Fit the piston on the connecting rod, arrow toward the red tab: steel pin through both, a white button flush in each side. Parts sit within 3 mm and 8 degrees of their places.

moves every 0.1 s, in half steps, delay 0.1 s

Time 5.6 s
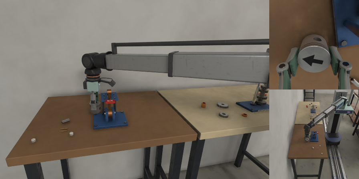C520 R452592434500600500505500400053e474534422

R498466498500504500500
R494434491500516500500
R490412484500534500500
R489410478500554500500
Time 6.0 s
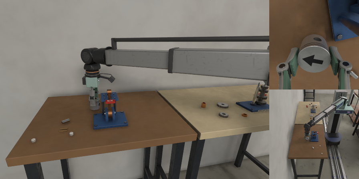C520 R451585433500600500498500400053e474529422

R490418475500570500500
R490428475500578500500
R492432475500580500500
R496434474500580500500
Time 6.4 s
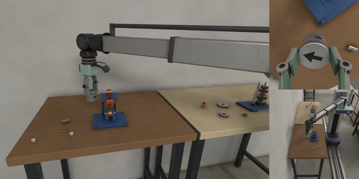C520 R450570429500600500456500410053e472515418

R500436471500582500500
R506440470500582500500
R508442470500582500500
R514446470498582500500
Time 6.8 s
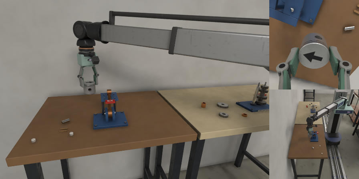C520 R450558424500600501417500444053e472504413

R518450471498584500500
R525456474500582500500
R529462473500582500500
R534470476500582500500
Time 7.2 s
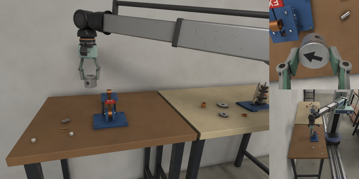C520 R453549418500600500400500492053e475496408

R538476477500582500500
R542484478500582500500
R545490480500582500500
R546498484500582500500
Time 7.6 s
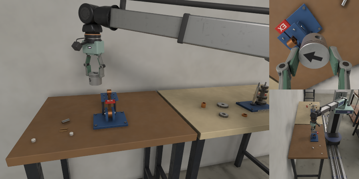C520 R460545414500600500410500543053e482492404

R546504486500580500500
R543512489500572500500
R541518491500560500500
R531522493500540500500
